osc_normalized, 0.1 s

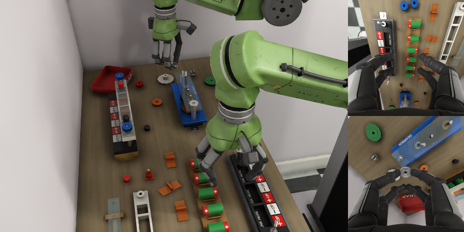R 467 -308 114, 0 0 -100, 56 83 0, 18, tips 18 -17 146, 18 16 146, -18 6 143, -18 -6 143. L 420 166 151, 0 0 -100, 100 1 0, 56, tips 18 36 147, 18 -36 147, -18 -36 147, -18 36 147. Base. Camera 587 585 683, -11 -74 -66, -98 17 -3

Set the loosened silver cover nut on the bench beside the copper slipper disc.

[0.101, -0.012, -0.120, 0.000, 0.004, -0.151, 0.95, 0.000, 0.000, 0.000, 0.000, 0.000, 0.000, 0.000, 0.000, 0.000, 0.000, 0.000, 0.000, 0.000, 0.000, 0.000, 0.000, 0.000, 0.000, 0.11, 0.000, 0.000, 0.000, 0.000, 0.000, 0.000, 0.000, 0.000, 0.000, 0.000, 0.000, 0.000, 0.000, 0.000, 0.000]
